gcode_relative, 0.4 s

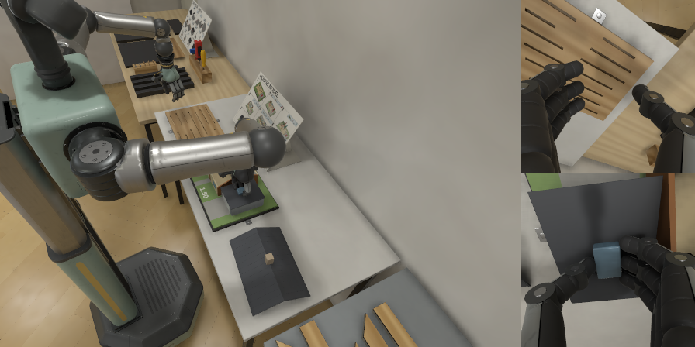R 494 -120 70, 0 2 -100, 16 99 2, 25, tips 0 -22 145, 23 20 146, 0 21 147, -23 19 146. L 464 501 163, 0 0 -100, -33 94 0, 53, tips 0 36 145, 23 -34 147, 0 -34 147, -23 -34 147. Base. Camera 81 -763 995, 41 54 -73, 83 -55 7

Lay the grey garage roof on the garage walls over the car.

T1 G91 G1 X0.8 Y-0.5 Z4.4 A0.0 B0.0 C0.0 S36.6
T1 M100 (thumb) 0.0 -7.7 0.1
T1 M100 (index) 0.0 6.8 0.2
T1 M100 (middle) 0.0 6.7 0.2
T1 M100 (ring) 0.0 7.4 0.2
T2 G91 G1 X0.0 Y0.0 Z0.0 A0.0 B0.0 C0.0 S53.6
